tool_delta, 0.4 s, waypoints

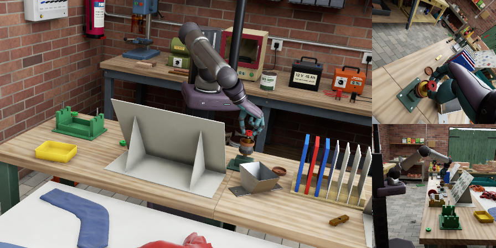R 297 574 1431, 0 100 0, 100 0 -1, 23, tips 15 27 124, 25 64 125, 6 65 125, -10 42 56, -22 42 51. Base. Camera 733, 3 37 93, 100 -9 0

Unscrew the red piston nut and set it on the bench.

R501500500500500432485t502517495i498491497m500493497r500500500l500500500 B500500500
